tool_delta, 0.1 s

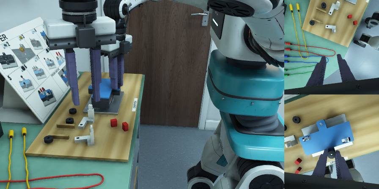R -80 377 825, 0 100 0, 51 0 86, 22. L -117 259 496, 0 100 0, 90 0 44, 34. Base. Camera 469, 1 45 89, 100 -3 0

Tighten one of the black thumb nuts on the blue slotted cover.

R499501501500500555478 L500500500500500500500 B500500500
